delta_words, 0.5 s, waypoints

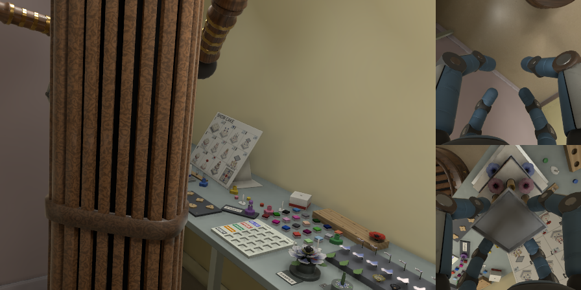R -184 388 2011, 0 100 0, 83 0 56, 83, tips 0 -50 179, 51 0 178, 0 52 179, -51 0 178. L -534 363 1720, 0 100 0, 56 0 -83, 60, tips 0 40 179, 40 0 179, 0 -40 179, -39 0 179. Base. Camera 709, 3 25 97, 99 -10 0

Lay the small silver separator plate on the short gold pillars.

R left 3 down 43 away 6 cw 1 close 15t500514495i480500493m500479493r520500493 L right 0 open 1t500500500i500500500m500499500r499500500 B500500500
